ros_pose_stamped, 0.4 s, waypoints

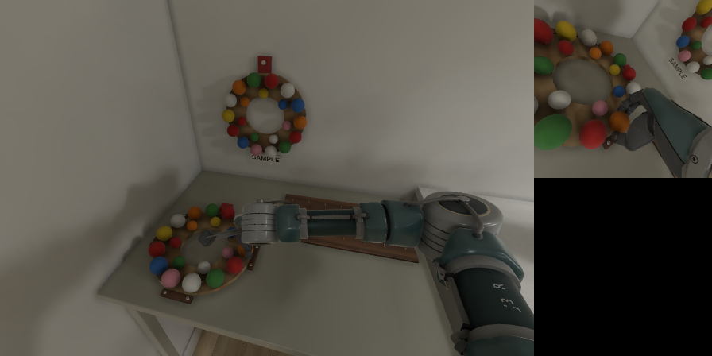R 542 -8 41, 0 0 -100, 99 17 0, 35, tips 15 21 124, 24 72 126, 6 71 125, -10 43 56, -22 42 51. Base. Head -7 36. Camera 142 -14 559, 81 -10 -58, -13 -99 0
pose: {position: {x: 0.5422, y: -0.0075, z: 0.0411}, orientation: {x: 0.645, y: 0.764, z: 0.000, w: 0.002}}
gripper: {position: 0.0352}
thumb: {thumb_x: 0.0148, thumb_y: 0.0210, thumb_z: 0.1243}
index: {index_x: 0.0241, index_y: 0.0717, index_z: 0.1256}
middle: {middle_x: 0.0059, middle_y: 0.0707, middle_z: 0.1252}
ring: {ring_x: -0.0103, ring_y: 0.0430, ring_z: 0.0559}
little: {little_x: -0.0223, little_y: 0.0417, little_z: 0.0506}
base: {forward: 0.0000, left: 0.0000, turn_left: 0.000}
head: {pan: -0.130, tilt: 0.620}

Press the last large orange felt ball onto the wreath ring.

pose: {position: {x: 0.5421, y: -0.0074, z: 0.0387}, orientation: {x: 0.645, y: 0.764, z: 0.000, w: 0.002}}
gripper: {position: 0.0417}
thumb: {thumb_x: 0.0148, thumb_y: 0.0171, thumb_z: 0.1245}
index: {index_x: 0.0243, index_y: 0.0746, index_z: 0.1255}
middle: {middle_x: 0.0059, middle_y: 0.0735, middle_z: 0.1253}
ring: {ring_x: -0.0104, ring_y: 0.0432, ring_z: 0.0560}
little: {little_x: -0.0211, little_y: 0.0412, little_z: 0.0510}
base: {forward: -0.0001, left: 0.0000, turn_left: 0.000}
